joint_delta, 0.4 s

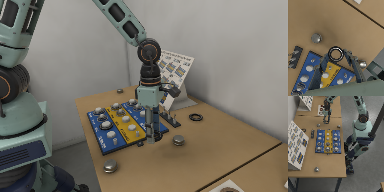R joints 11 25 -12 118 8 37 18, 423 -152 75, 1 -1 -100, -72 -69 0, 59. Torso joints 392. Base. Camera 188 -591 435, 39 83 -40, 89 -45 -6

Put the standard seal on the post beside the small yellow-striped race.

R373465509558488478639499 B500500500
